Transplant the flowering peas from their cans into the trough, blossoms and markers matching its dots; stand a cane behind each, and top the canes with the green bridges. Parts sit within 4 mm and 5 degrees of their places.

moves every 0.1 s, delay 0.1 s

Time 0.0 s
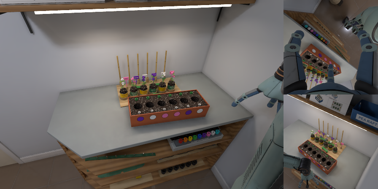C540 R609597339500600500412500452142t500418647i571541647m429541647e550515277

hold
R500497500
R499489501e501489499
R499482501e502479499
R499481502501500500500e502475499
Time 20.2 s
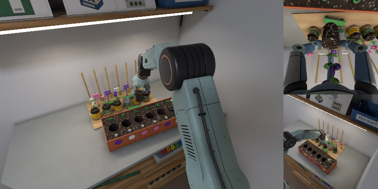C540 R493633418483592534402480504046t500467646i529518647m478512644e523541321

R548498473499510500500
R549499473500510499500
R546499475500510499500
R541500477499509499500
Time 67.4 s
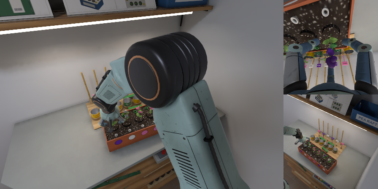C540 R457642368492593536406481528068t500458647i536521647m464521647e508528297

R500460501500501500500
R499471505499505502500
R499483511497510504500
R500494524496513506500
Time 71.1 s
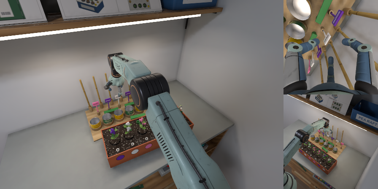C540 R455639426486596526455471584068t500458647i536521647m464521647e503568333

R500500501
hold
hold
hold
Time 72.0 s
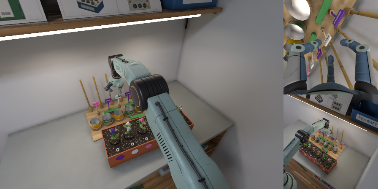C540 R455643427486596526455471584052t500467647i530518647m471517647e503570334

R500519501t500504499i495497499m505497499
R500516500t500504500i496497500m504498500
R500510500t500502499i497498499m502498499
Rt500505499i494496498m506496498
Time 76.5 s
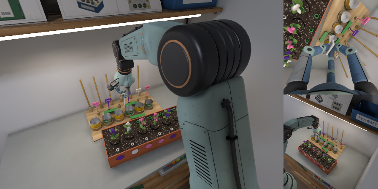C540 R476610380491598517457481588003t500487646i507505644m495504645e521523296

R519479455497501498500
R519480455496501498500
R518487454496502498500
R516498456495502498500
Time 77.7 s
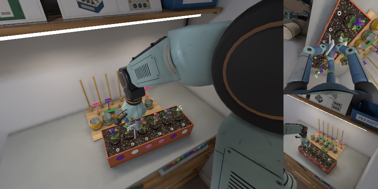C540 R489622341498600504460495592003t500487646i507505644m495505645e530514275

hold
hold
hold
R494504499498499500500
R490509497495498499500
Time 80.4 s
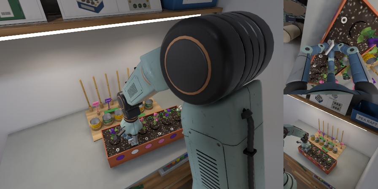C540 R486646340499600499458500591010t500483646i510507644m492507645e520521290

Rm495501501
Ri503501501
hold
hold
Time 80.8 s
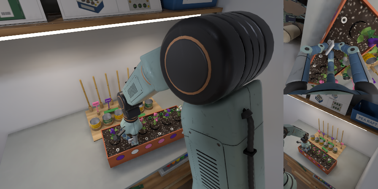C540 R486646340499600499458500591016t500483646i513508646m486508646e520521290

R500491500t500494500i506503500m494503500
R500480500
R500467500501500500500m495503500
R499459501502500501500
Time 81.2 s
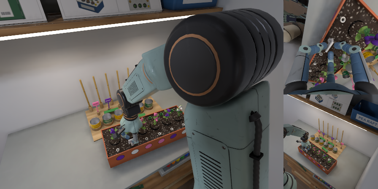C540 R486642340499600499458500591025t500479646i518510646m482510646e522519288

R496457504502499501500
R493463508503499501500
R489478515504499502500
R484492522503499502500
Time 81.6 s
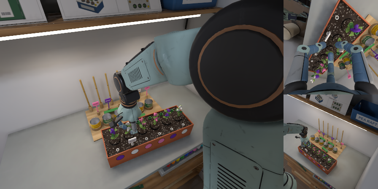C540 R484625342497600503458496590029t500477646i520511646m480511646e527516279

R479499532503499501500
R475500540504499501500
R474501544504499502500
R474502545504500502500
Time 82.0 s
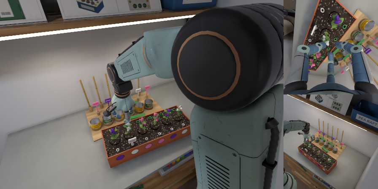C540 R475622355495600508456491590030t500477646i520511646m480511646e522519287

R474504546504500502500
R474507546505499502500
R474510546505499502500
R474512545505499503500
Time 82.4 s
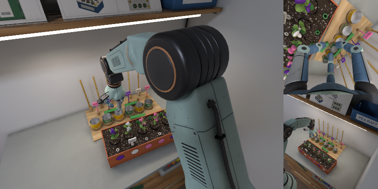C540 R463624375493599513456485589030t500477646i520511646m480512646e513528301

R474514544505499503500
R475516544504499502500
R475518544504499502500
R475518544505499502500
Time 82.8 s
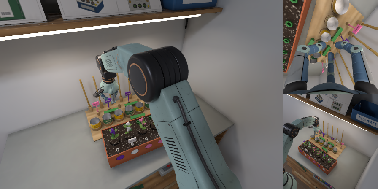C540 R452630394490598518455479587030t500477646i520511646m480512646e504542314

R477517541505499502500
R479515536504499502500
R484512528504500502500
R490508518
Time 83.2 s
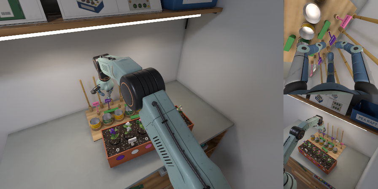C540 R441637412487596523454474585030t500477646i520511646m480512646e497562326

R495503509
hold
hold
hold
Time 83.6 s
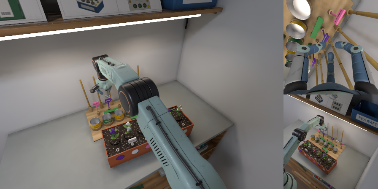C540 R438639417486596525455471585030t500477646i520511646m480512646e495570329

hold
R502508501
R504517502500499500500
R503521502
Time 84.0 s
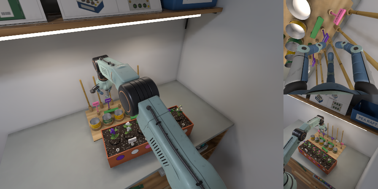C540 R439640417486596525455471584030t500477646i520511646m480512646e495570329

R502521501
R501520501
R500516500
R500510500
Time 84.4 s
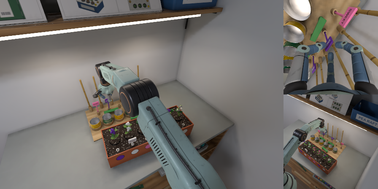C540 R440649418486596525454471584030t500477646i520511646m480512646e495572331

hold
hold
hold
Rt500504500i496498500m504498500
hold
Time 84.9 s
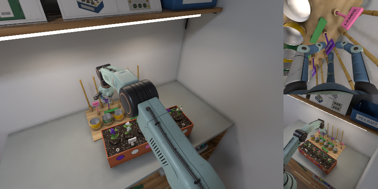C540 R440652418486596525454471584029t500477646i520511646m480511646e495573331

Rm504498500
Rt500504500i496498500m504497500
Rm504497500
Rt500504500i496498500m504497500
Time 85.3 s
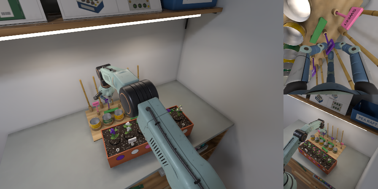C540 R440652418486596525454471584019t500482646i515509646m485509647e495573331

Rt500504500i496498500m505498500
Rt500504500i496498500m505498500
Rt500504500i496498500m505497500
Rt500499500i496497500m505497499
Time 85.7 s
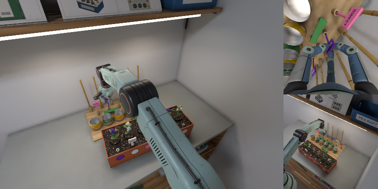C540 R440652418486596525454471584010t500486647i511507647m490507647e495573331

Ri496497500m505496499
Ri495496500m506496499
Ri495497500
Rt500503499i497498498m503498498
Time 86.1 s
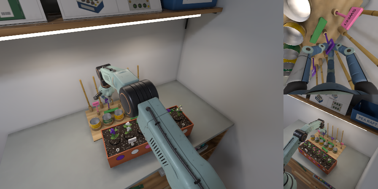C540 R440652418486596525454471584006t500484647i508505648m494504648e495573331

Rt500506498i493496495m506496495
Rt500509496i490494492m510493492
Rt500509496i489494493m511493493
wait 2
R500492500
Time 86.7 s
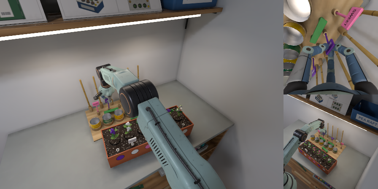C540 R440652418486596525454471584003t500486646i506504646m495504646e495573331

R501483500
R501476501
R501474501
R501471499499500500500
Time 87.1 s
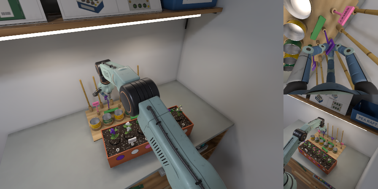C540 R440644418486596525454471584003t500486646i506504646m495504646e496571330

R503471494
R507472482498501499500m510494493
R512471470498501499500
R516473461498501499500
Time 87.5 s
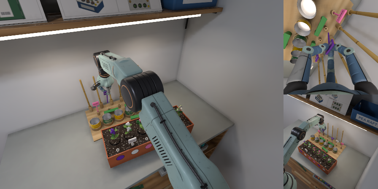C540 R442632413487596523455473585002t500486646i507504646m495503646e498563327

R518476457497501498500
R518478456497501498500
R518479456497501499500
R518478455497501499500
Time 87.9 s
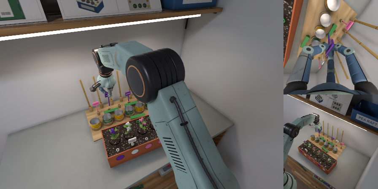C540 R450621394488597521456476586002t500486646i506504646m495503646e505541313

R518478455496501498500
R518478455496501498500
R518479456496501498500
R518479456497501498500
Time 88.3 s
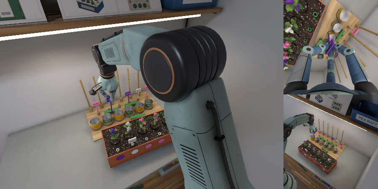C540 R458612374490598517456480588002t500486646i506504646m495503646e513527298

R518479456497501498500
R519479455496501498500
R518480455496501498500
R517488455496501498500
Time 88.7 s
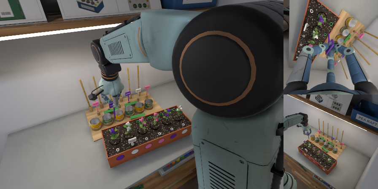C540 R467603355493599514457484589002t500486646i506504646m495503646e523517283

R515499456496502498500
R510516463495502498500
R505532473495501498500
R499541485496501498500
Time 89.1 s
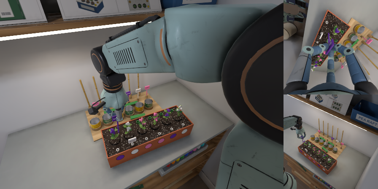C540 R473605337496600509459490591002t500486646i506504646m495503646e531513272

R496542493497501499500
R496533497498501499500
R498521499
R499511499
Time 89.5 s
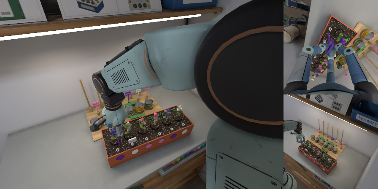C540 R472621334498600505460495592002t500486646i506504646m495503646e526515276

hold
hold
hold
hold
R494504498502499499500
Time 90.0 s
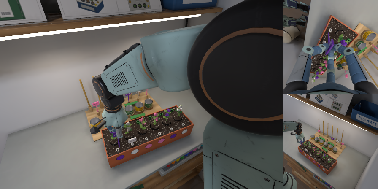C540 R472623334498600505460495592002t500486646i506504646m495503646e525515277

R489508496504497498500
R490512496504498498500
R495514498502499499500
R498515500
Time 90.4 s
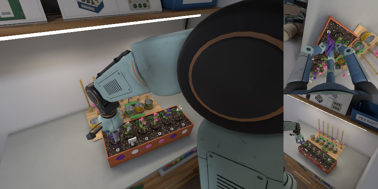C540 R468627332500600509458491590002t500486646i506504646m495503646e523516278

R500517500
R500521500
R500526500
R500527500
